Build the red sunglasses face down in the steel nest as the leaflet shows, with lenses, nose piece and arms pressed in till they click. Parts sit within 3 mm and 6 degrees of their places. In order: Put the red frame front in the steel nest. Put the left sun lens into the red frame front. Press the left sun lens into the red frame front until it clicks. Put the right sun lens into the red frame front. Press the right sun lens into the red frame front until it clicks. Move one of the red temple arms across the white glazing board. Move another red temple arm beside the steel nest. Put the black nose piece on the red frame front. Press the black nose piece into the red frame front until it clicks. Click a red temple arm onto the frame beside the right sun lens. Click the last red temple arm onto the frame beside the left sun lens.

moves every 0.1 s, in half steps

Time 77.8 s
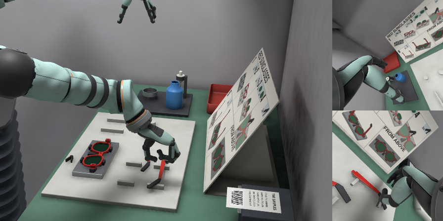C524 R502645492500600500599500483009t515524590i515555592m506537562e430571447 L481578588500600500402500480081t513510603i518411604m503410605e416549644

R494494515500494500500
R489492531500488500500
R482494552498482500500
R477498569498478500500
R473506581500474500500
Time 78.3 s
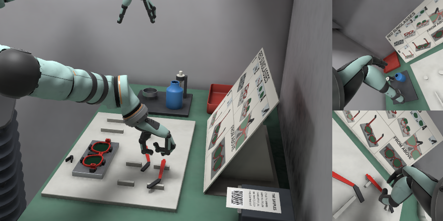C524 R499645503500600499600500496009t515524590i515555592m506537562e433572450 L481578588500600500402500480081t513510603i518411604m503410605e416549644

R474514579502472500500e522514528
R478522565502476500500e520516527
R483524546500484500500
R490516525500492498500
R495510509
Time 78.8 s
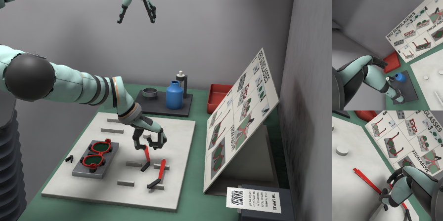C524 R494651518500600499599500514009t515524590i515555592m506537562e437576455 L481578588500600500402500480081t513510603i518411604m503410605e416549644

R498504502
R498500500
hold
hold
hold
R498502502
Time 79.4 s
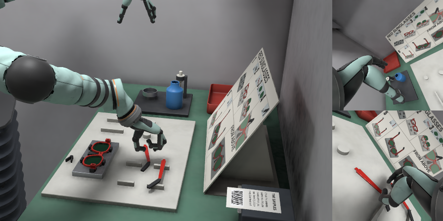C524 R494652518501600500599500514009t515524590i515555592m506537562e437577456 L481578588500600500402500480081t513510603i518411604m503410605e416549644

R498510500500498502500
R498518500
R496522499
R496520499
R498514502
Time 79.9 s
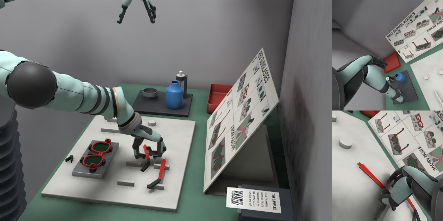C524 R494657518499600500599501515009t515524590i515555592m506537562e437580456 L481578588500600500402500480081t513510603i518411604m503410605e416549644

R498510502
R498506502
hold
hold
Rt500502500i500497500
Rt500504500i500495500
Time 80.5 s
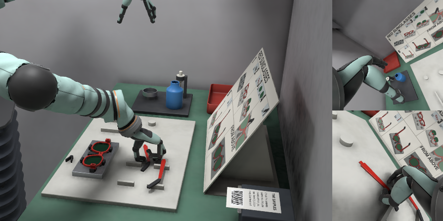C524 R494659518499600500599501515008t515525590i515554592m506537562e437581457 L481578588500600500402500480081t513510603i518411604m503410605e416549644

hold
Rt500503500i500495500
Ri501495500
Rt500502500i501495500
Rt500502500i501495500
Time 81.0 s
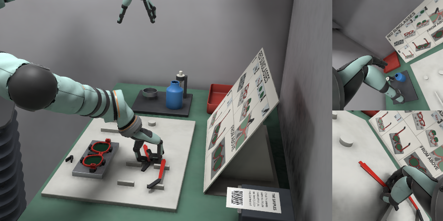C524 R494659518499600500599501515001t515529590i516547592m506537562e437581457 L481578588500600500402500480081t513510603i518411604m503410605e416549644

Rt500499500i500499500
Rt500501499i500498498
Rt500503498i500497497m500500497
hold
Rt501504499i501496499
Rm500500497
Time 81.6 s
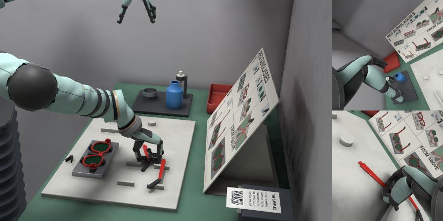C524 R494659518499600500599501515000t515529590i516546591m506537559e437581457 L481578588500600500402500480081t513510603i518411604m503410605e416549644

hold
Rm500500497
hold
R498494500m500500498
R498490500
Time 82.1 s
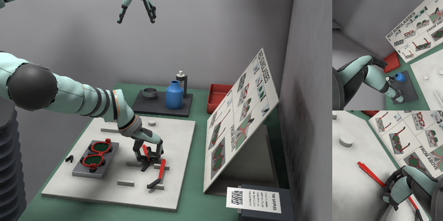C524 R494659518499600500599501515000t515529590i516545592m506537555e437581457 L481578588500600500402500480081t513510603i518411604m503410605e416549644

R498480502
R496472501
R496464501
R498458502
R498464502
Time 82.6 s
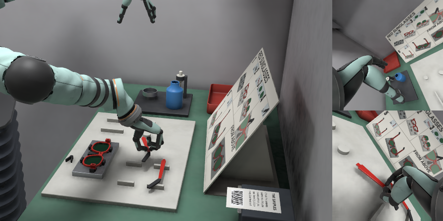C524 R494651518500600500599500515000t515529590i516545592m506537555e437577455 L481578588500600500402500480081t513510603i518411604m503410605e416549644

R498476502
R498486502
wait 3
R498496500
hold
hold
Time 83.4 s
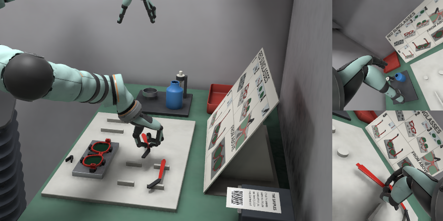C524 R494649518499600500599501515000t515529590i516545592m506537555e436575455 L481578588500600500402500480081t513510603i518411604m503410605e416549644

R493490491500504500500
R487484478500510500500
R478478460500518500500e483478477
R470476443498526500500
R466480434498530500500
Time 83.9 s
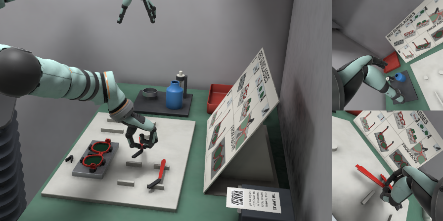C524 R490645509500600500600500502000t515529590i516545592m506537555e432571449 L481578588500600500402500480081t513510603i518411604m503410605e416549644

R464488430500532500500
R469500441500526500500t500505498i500496498m500500499
R476510456500520500500
R488516476498512500500
R493516491
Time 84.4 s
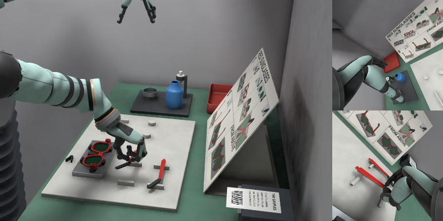C524 R484647495500600500598500480000t514529591i516545592m506537554e425570442 L481578587500600500402500480081t513510603i518411604m503410605e416549644

R496510499
R496506501
R498502502500502500500
hold
R498496502500500500500
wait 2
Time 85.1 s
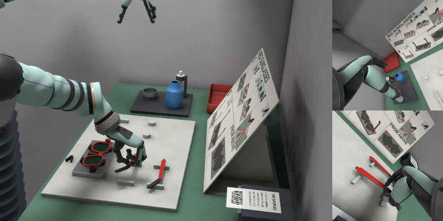C524 R483649495500600500598500480000t514529591i516545592m506537554e426571442 L481578588500600500402500480081t513510603i518411604m503410605e416549644

R498500502
R498502502
R498506502500498500500
R498510502
R498512502
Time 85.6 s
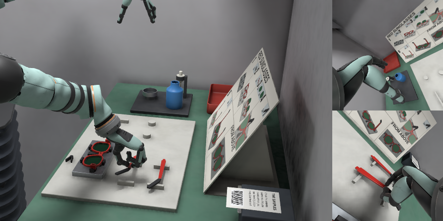C524 R483651495500600500598500481000t514529591i516545592m506537554e426572443 L481578588500600500402500480081t513510603i518411604m503410605e416549644

R497512504500498500500
R497510504
R498508502
R498508500
R498508500
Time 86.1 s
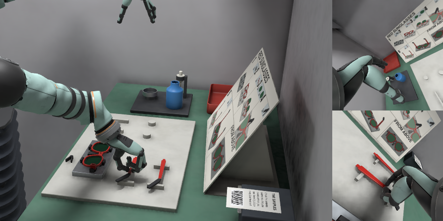C524 R483655495500600500598500482000t514529591i516545592m506537554e426574443 L481578588500600500402500480081t513510603i518411604m503410605e416549644

R498506502
R498504502
hold
hold
hold
Rt501502499i501498499
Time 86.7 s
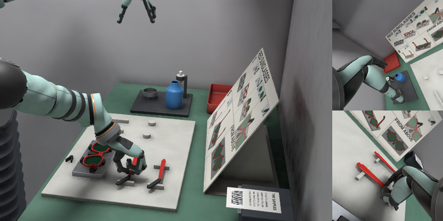C524 R483656495500600500598500481000t515529590i516545592m506537554e427575443 L481578588500600500402500480081t513510603i518411604m503410605e416549644

Rt500501500i500499500
Rt500499500i500501500
Rt500498500i500502500
Rt500497500i500503500
Rt500496500i499504500
Rt500494500i499508499m500500503
Rt500497500m500500505
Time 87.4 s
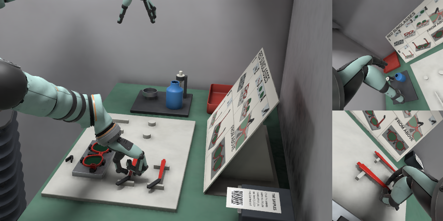C524 R483656495500600500598500482007t514525590i515550592m506537554e427575443 L481578588500600500402500480081t513510603i518411604m503410605e416549644

Rt500500501m500499506
Rt500501500m500500505
R498494502t500501500
R498492502m500500502
R498484502
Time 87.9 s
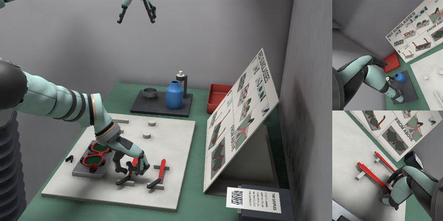C524 R483656495500600500598500481009t514524590i515555591m506537561e427575443 L481578588500600500402500480081t513510603i518411604m503410605e416549644

R498474502
R498464502
R498458502e496476497
R498460502e498476500
R498468500e498484500
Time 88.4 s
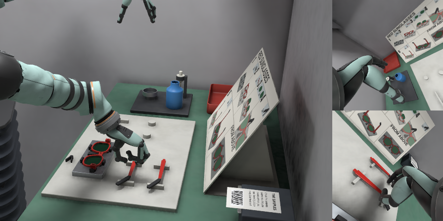C524 R483648495500600500598500482009t514524590i515555591m506536562e425570442 L481578588500600500402500480081t513510603i518411604m503410605e416549644

R498480502e500492500
hold
R498496502
hold
hold
hold
